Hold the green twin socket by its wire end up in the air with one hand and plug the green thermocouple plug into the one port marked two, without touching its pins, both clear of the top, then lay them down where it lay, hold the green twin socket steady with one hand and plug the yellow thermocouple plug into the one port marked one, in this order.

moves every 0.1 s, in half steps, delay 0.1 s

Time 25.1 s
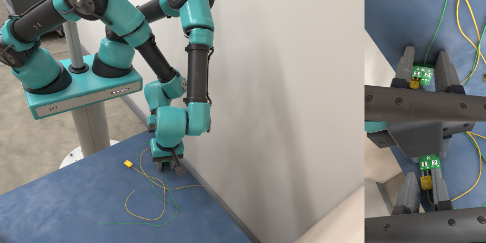C544 R505662383520555419403501476021 L506667369500600500403500476032

hold
hold
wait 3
R499500498
R501502496
R502502493
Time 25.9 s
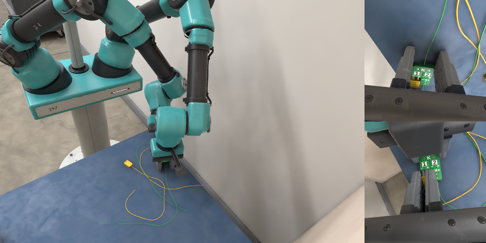C544 R505662383520556419403500476006 L506667368500600500403500476032

R503502491 L499500503
R503502489 L499500504
R502502487
R503502484 L500500506
R503504484 L498502507
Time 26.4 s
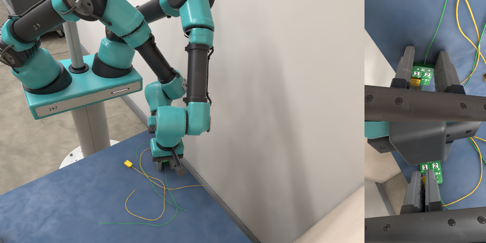C544 R506662382520556420403500476006 L506667369500600499403500476032

R503504484497500499500 L499502509
R503504484
hold
R502506487
hold
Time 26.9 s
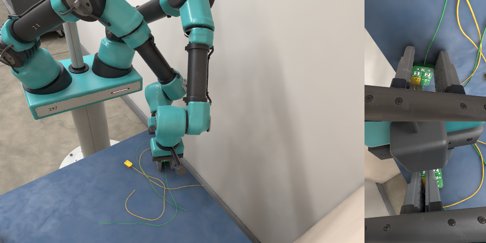C544 R506662381520556420403500476006 L506667369500600499403500476032

hold
R501504489
R500504494 L499500504
R499500503 L499500503
R496490512498500501540 L500500500503500501512
R489470523498498501540 L501500497
R480452530500498500540
R467436532500496500540 L499500498
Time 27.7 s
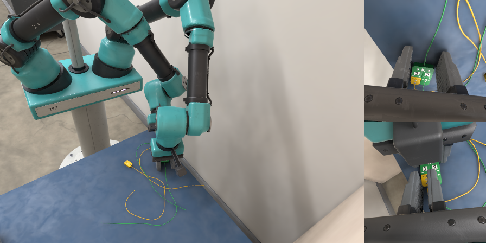C544 R505659383520555419403500475015 L506667369499600500403500476041

R455428534498494501536
R452426533497492499500 L500494500499502498500
R453430530497492499500 L501486502497500499500
R465448520497496499500 L503472503493500498500
R479468513497498499500 L511456509489498497516
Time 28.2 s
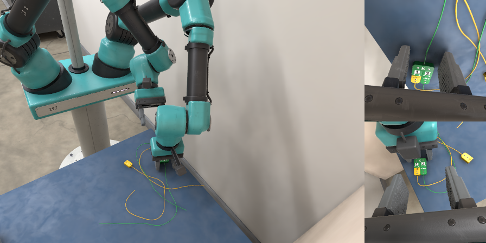C544 R493640392526554420405500469060 L506666369500600499403500476044

R489484506 L525442519480494498500
R496494501 L540434531470492498500
L550430542463488498500
L554430547461486496500
L553434545463486496500
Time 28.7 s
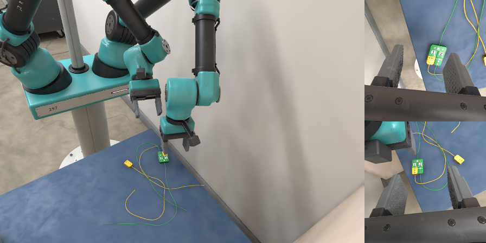C544 R490635394527553420405501468060 L515648376504596473405496469060

L548442541466488494500
L533460529475492496500
L518478515487496498500
L508492506496498499500
hold
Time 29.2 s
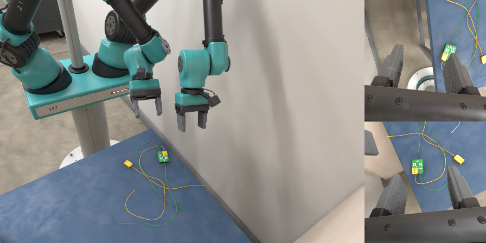C544 R490635394527553420405501469060 L524637384510588453407491463060

L500500500
hold
hold
hold
hold
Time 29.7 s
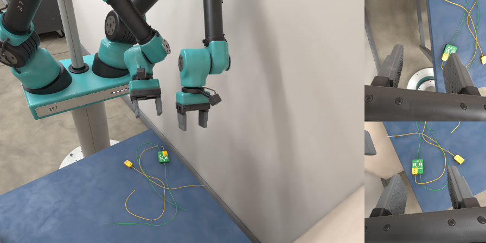C544 R490635394527553420405500469060 L525637384511588453407491463060

hold
hold
hold
hold
hold
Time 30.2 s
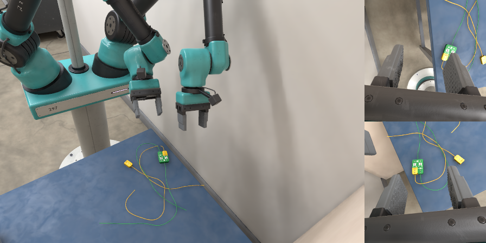C544 R490635394527553420405500469060 L525637384511588453407491463060

done
